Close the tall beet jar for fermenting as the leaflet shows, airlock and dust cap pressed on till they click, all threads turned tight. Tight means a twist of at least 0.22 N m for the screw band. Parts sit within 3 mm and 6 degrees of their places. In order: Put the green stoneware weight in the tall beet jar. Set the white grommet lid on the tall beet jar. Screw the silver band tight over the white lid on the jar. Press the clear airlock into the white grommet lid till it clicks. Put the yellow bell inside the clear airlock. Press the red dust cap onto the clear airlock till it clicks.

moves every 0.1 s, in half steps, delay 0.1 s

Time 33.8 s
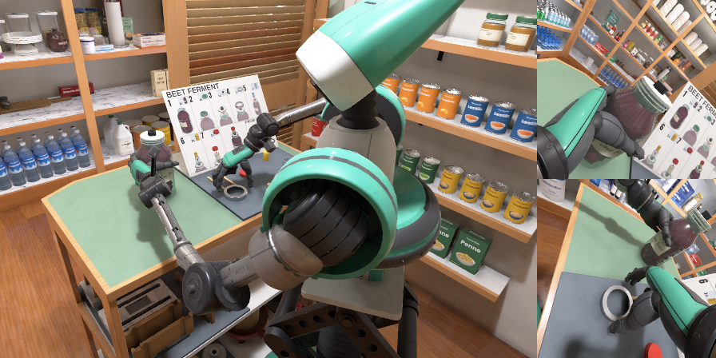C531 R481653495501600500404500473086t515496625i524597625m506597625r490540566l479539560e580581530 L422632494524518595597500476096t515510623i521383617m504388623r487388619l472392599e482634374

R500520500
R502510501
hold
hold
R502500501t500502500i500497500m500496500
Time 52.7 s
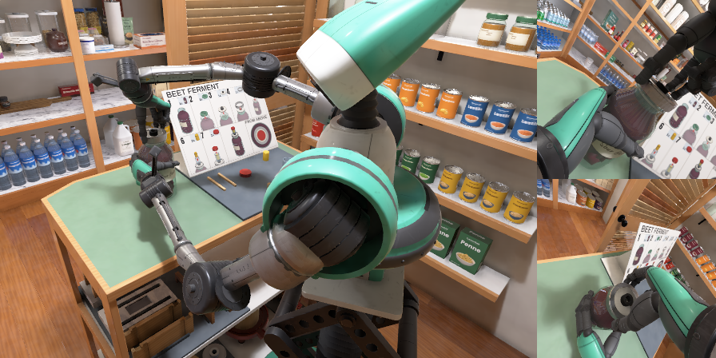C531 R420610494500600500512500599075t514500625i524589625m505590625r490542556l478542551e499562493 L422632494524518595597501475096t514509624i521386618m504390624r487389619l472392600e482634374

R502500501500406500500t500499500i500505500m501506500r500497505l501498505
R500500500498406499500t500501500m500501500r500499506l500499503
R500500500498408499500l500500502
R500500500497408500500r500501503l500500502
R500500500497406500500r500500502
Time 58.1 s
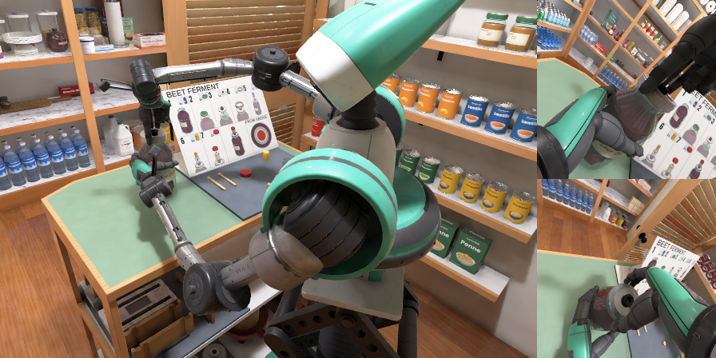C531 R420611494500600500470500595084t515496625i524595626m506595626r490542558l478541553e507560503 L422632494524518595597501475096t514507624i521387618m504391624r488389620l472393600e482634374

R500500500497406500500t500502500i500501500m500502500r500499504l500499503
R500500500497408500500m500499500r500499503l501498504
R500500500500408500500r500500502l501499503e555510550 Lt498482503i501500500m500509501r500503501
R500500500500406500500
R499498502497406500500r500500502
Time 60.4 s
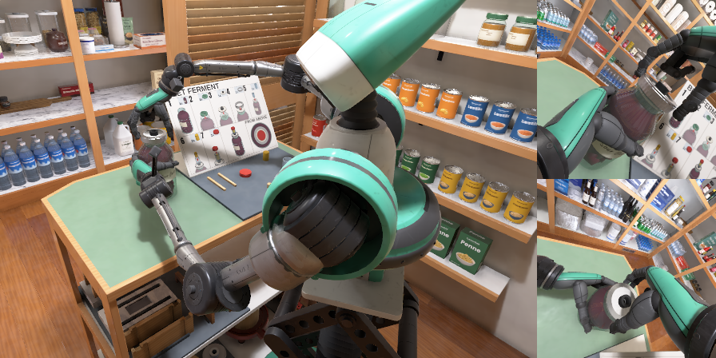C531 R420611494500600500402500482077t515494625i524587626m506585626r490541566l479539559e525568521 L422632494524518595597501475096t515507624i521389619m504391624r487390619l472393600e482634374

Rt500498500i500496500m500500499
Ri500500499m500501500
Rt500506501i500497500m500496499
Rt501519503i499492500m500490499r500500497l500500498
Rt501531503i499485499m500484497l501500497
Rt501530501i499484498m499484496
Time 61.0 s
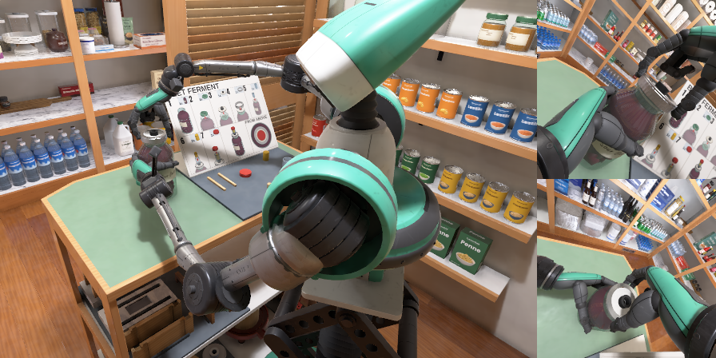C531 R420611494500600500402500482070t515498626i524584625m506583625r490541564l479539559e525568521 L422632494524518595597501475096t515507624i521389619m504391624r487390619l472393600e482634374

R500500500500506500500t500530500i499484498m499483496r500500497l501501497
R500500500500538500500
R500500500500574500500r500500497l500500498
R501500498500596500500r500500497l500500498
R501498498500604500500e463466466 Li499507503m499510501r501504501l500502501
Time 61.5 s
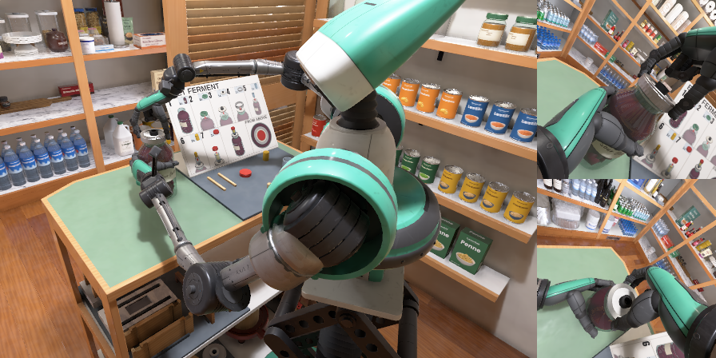C531 R420611494500600499404500527068t514500626i524583625m506583625r490540560l479539554e524564520 L422632494524518595597501475096t515507624i521388619m504391624r487390619l472393600e482634373

R500498497501606498500t502528500r500501497l500501498
R500498497501604498500
R499496494503590500500
R499496494503574500500t504528500r499501499l500501499
R499496494500564500500
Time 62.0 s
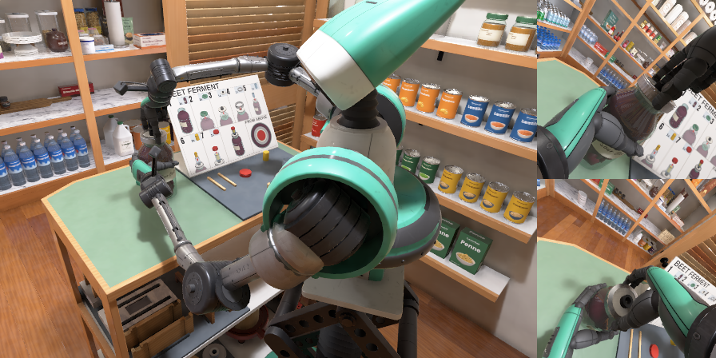C531 R420611495499600500457500590068t513500626i524583625m506583625r490541557l479541552e510559507 L422632494524518595597501475096t515507624i520388619m504391624r487390619l472393600e482634373

R499496494498560499500
R499496494498542499500i498484498m500482496r500501499l500501499
hold
Li500509503
R499496494500500500500
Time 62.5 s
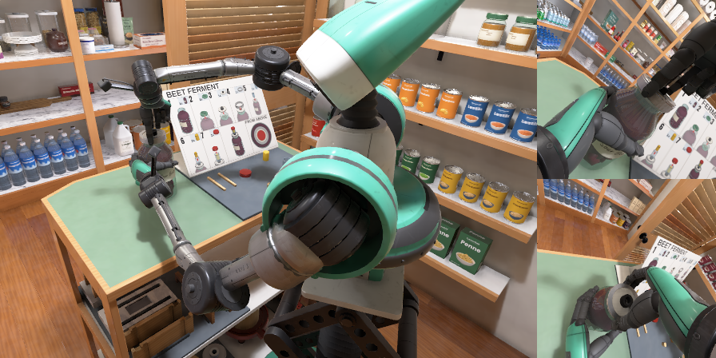C531 R420611495499600500486500599068t514500626i523583625m506583625r490543556l478542551e505560500 L422632494524518595597501475096t515507624i520388619m504391624r487390619l472393600e482634373

hold
hold
R498494493498536499500
R498494493498566499500
R497494490500550500500
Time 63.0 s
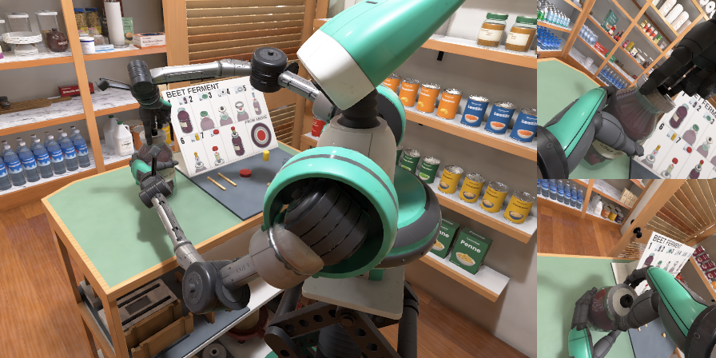C531 R421611495500600500503500600068t514500626i523583625m506583625r490543556l478542551e503560498 L422632494524518595597501475096t515507624i520388619m504391624r487390619l472393600e482634373

R499496492500520500500
hold
hold
hold
hold
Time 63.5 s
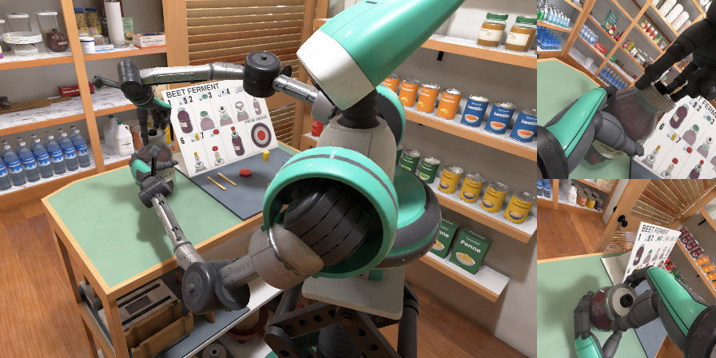C531 R421611495500600501519499598068t514500626i523583625m506583625r490543556l478542551e498562491 L422632494524518595597501475096t515507624i520388619m504390624r488390619l472393601e482634373

R498494493t503521501i499488499m500487497 Lt498472503i501509503l500501500
Rt501507501i500496500m500495500
Rt500499500i500501500m500501500
R496496495497492500500t500498500i500501500m500501500
R496498495497460500500t500498500i500501500m500501500
R498498496498426499500t500497500i500501500m500500499
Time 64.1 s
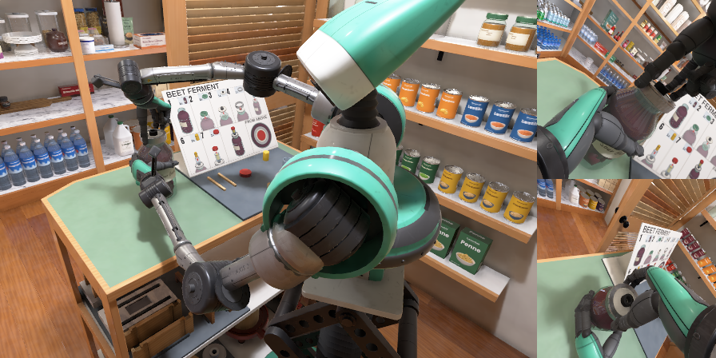C531 R420611494500600500508500600074t514498626i523587625m505588626r490543556l478542551e500561494 L422632494524518595597501475096t515507624i521388619m504390624r488390619l472393600e482634373

R501498498500408500500i500502500m500500499
R501498498499404502500t500499500
R501500498498404499500t500502500e563494569
R500500500498406499500t500504500
R500502500498406499500t500505500
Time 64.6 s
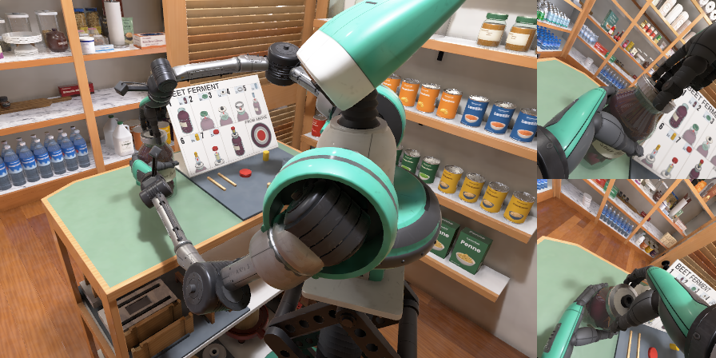C531 R420611494500600500429500571075t514499626i523589625m505588625r490543556l478542551e516559512 L422632494524518595597501475096t515507624i521388619m504390624r488390619l472393600e482634374

R499500502497412500500i500501500m500502501r500499501l500499501
R499500502499444502500i500502500r500499502
R499500502
Rl500500501
Rt499503500
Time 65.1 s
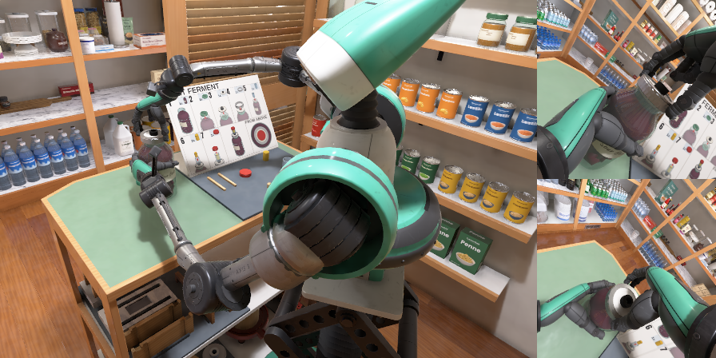C531 R420611494500600500407500536075t515500625i523590625m505590626r490542558l478541552e523562518 L422632494524518595597501475096t515507624i521388619m504390624r488390619l472393600e482634374

Rt500496499i500497500m501498500r500499508l501498508
Ri500495500m501495500l501498507
Rt500496499r500499507
Ri500495500m500495500
Ri500495500m500495500
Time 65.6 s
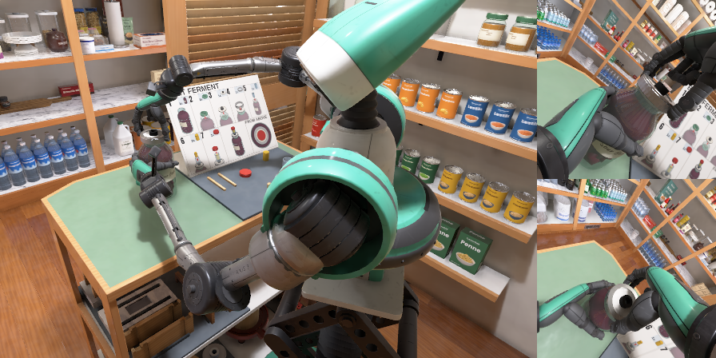C531 R420611494499600500407500536074t515496624i523584625m506585626r490540566l478539559e523562518 L422632494524518595597501475096t514507624i521388619m504390624r488390619l472393600e482634373

Ri501500500m500498499
Rt500509501i500497500m500497499r500500499 Li500510503m500509500
Rt501521501i500492499m500492498r500500497l500500498
Rt501532500i499486499m500486497l501500497
Rt502533499i499484499m500484497r500500497
R500498500500504500500t502533497i499483498m500482496r500500497l501501497
R500500500500536500500r500500497
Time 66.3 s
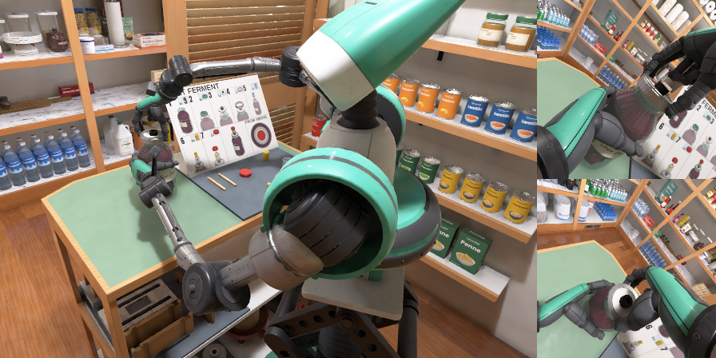C531 R420611494500600500407500537068t515501625i524584625m506584625r490540562l479539556e523562518 L422632494524518595597501475096t514507624i521389619m504390624r488390619l472393600e482634373

R500500500500564500500t501532498i498483498r500500497l500500498
R500498500500550500500r500500497l500500498
R501498498500520500500 Lt500472503r500504501
Rt504532498r500501497l500501498
hold
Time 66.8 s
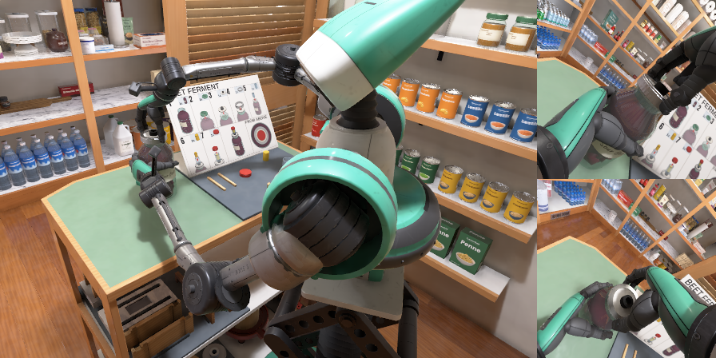C531 R420611494499600499423500564067t513501625i524583625m506584625r490540559l479540553e518560515 L422632494524518595597501475096t514507624i521389619m504390624r488390619l472393600e482634374

hold
R501498498500538500500r499501499l500501499
R501498498500568500500
R500498497501552498500
R499498494501520498500r500502499
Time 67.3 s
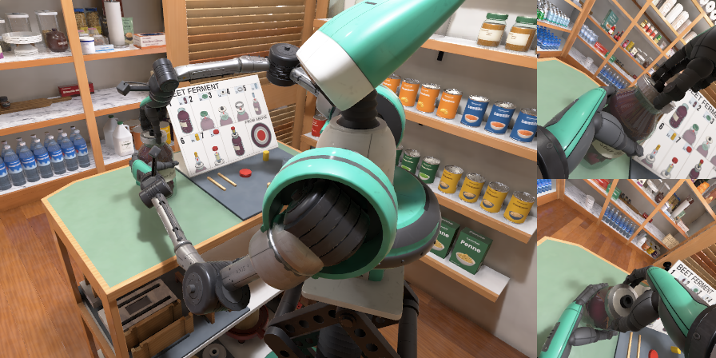C531 R420611494499600500445500583067t514501625i524583625m506584625r490542557l478542552e514560511 L422632494524518595597501475096t514507624i521389619m504390624r488390619l472393600e482634373

R500498497500504500500
hold
Lt501473503
Rt506532498
R501496496500506500500
R500496497500538500500
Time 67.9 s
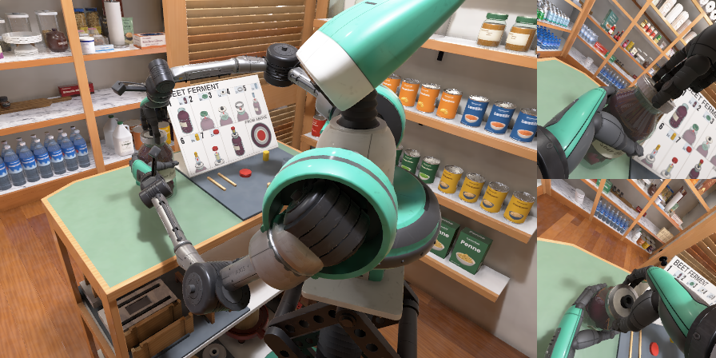C531 R420611494500600500448500586067t513501625i524583625m507584625r490543556l478542551e512559508 L422632494524518595597501475096t515507624i521389619m504390624r488389619l472393600e482634373

R500498497500566500500
R501496496500552500500t508532498
Rt515532498m498481496
Rt518531499m497479496
hold
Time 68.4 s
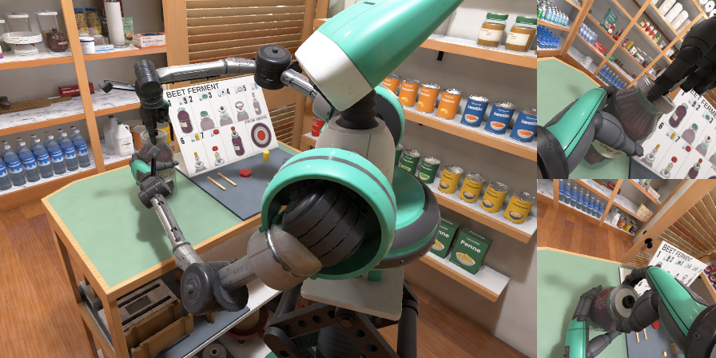C531 R420611494499600500477500597066t507503624i526582625m508586625r490543556l478542551e506560502 L422632494525517595597501474096t514507624i521389619m504390624r488390619l472393600e482634373

Rt519531498i496484498
hold
Rt513524500i497488499m498484497 Lt502480503i499507503m499507501r500503501l499499500
R504498498t503508501i499496500m499495500 Lt501493501i500502501m500502500r500501500l500501500
Rt498500500i501500500m500501500 Lt500501500i500499500m500499500r500499500l500499500
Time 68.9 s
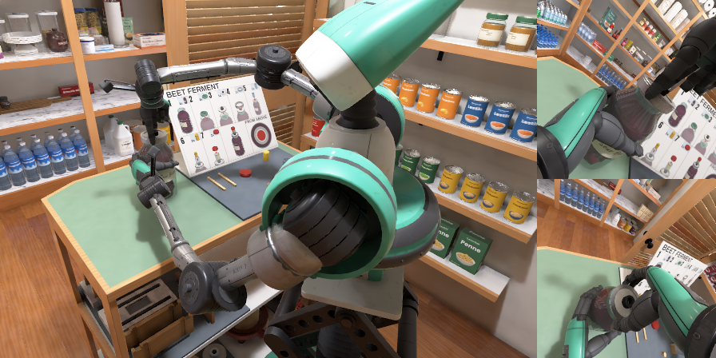C531 R420611494499600500476500597067t511502625i525583625m508586625r490543556l478542551e506560502 L422632494526517595596500473096t514507624i521388619m504390624r488389619l472392600e481633373

Rt498499500i500501500m500501500 Lt500501499i500499499m500499499r500499499l500499499
R501494498t498498500i500502500m500501500 Lt500501499i500498498m500498498r500498498l500497498
R501474498t499498500i499502500m500501500 Lt500502499i500497498m500497498r500497498l500497498
R506450499t501494500i499507500m500507500r500499501l500499501 Lt500504498i500496497m500496497r500496497l500496497
R518434506500496500500t504495500i499513499m499510499r500500503l500498504e521464509 Li500499499m500497498
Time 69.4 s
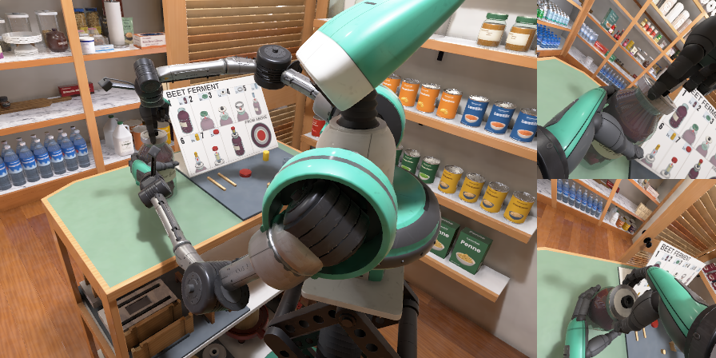C531 R420608494499600500478500598073t508499624i526586626m508589626r490543556l478542551e506558501 L422632495525518595597500475096t514511622i521386617m504387622r488387617l472390598e482634374

R536436515500488500500t505497500i499510500m499507500r500498506l500499503 Lt500504497m500496497r500497499l500497498
R563466526500480500500t505501500i499505500r500499504l501498503 Lt500508497i500499501r500498499l500496497
R583500536500474500500t503502500r500498506l501499504 Lt500508497m500498499r500498500
R592518540498470499500t502502500r500499505l501499504 Lt500507497i500499501l500499499
R594522539500468497500r500499503 Lt500504498r500499500
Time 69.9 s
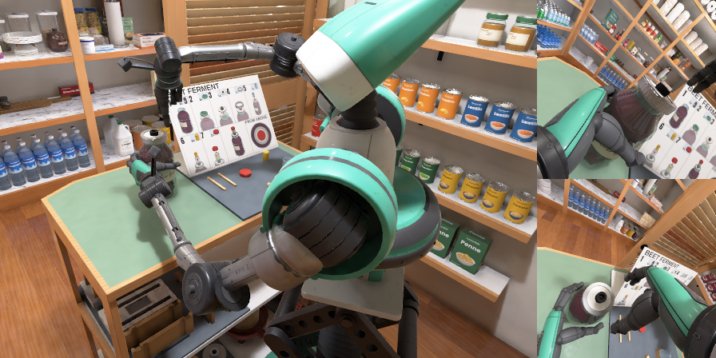C531 R432598499499600500465499594085t514497625i524597625m507597626r490541562l479539556e519553512 L422632494524518595597500475096t514519619i521383616m504383619r487383615l472385594e482634374

R591524539500466497500t501500500r500500502l500500502
R590526541498466499500 Lt501502500
R587530544498464499500 Lt501501500
R584534549498464499500
R581536552498466499500
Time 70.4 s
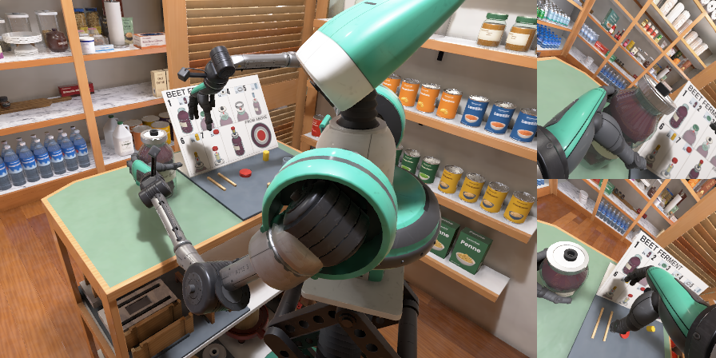C531 R459606511499600500435500576085t515497625i524597625m507597626r490540566l478539559e556565531 L422632494524518595597500475096t515523617i521383617m504383619r487382615l472385594e482634374

R578538552500466500500
R575542553500466500500
R574544554501468498500
R571548555500472497500
R567550554498476499500e588554467
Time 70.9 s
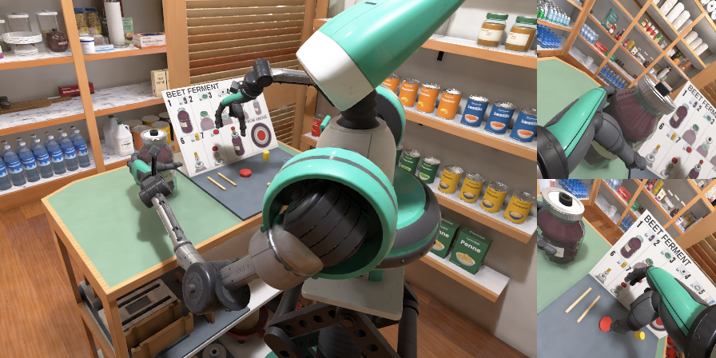C531 R479617525500600500415500553085t515497625i524597625m507597626r490540566l478539559e586581528 L422632494524518595597500475096t515523617i521383617m504383619r487382615l472385594e482634374

R560550546500482500500
R551546539500488500500
R539542528
R525532519
R513518510500500500500
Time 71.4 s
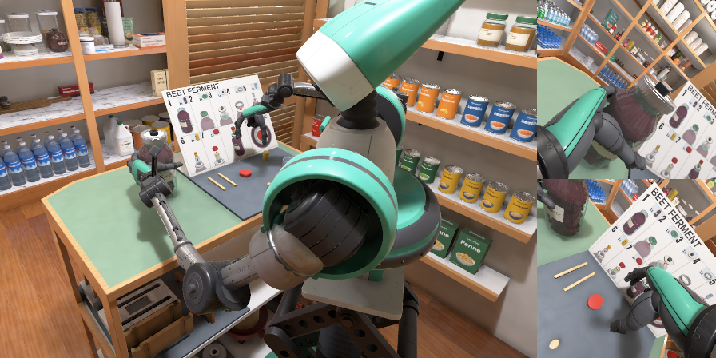C531 R493629535500600499410500543085t515497625i524597625m507597626r490540566l478539559e600589521 L422632494524518595597500475096t515523617i521383617m504383619r487382615l472385594e482634374

R505506504
hold
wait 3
R498498499
hold
R500498500
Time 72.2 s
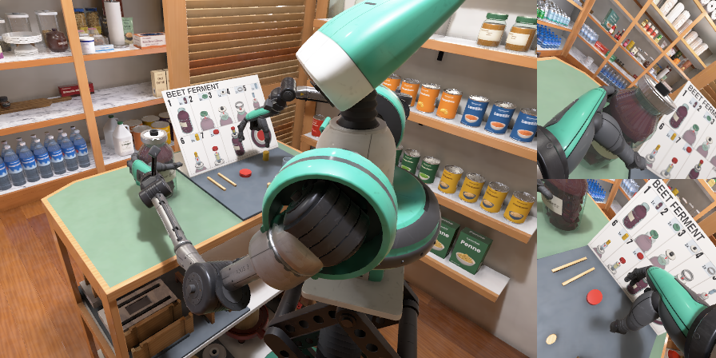C531 R494631536500600499410500543085t515497625i524597625m507597626r490540566l478539559e601589520 L422632494524518595597500475096t515523617i521383617m504383619r487382615l472385594e482634374

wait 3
L498500499 B500501500
L497500498500498500500 B500502498
L492498494 B499504494
L489498494500496500500 B498506491
L486498492500494500500 B497508488
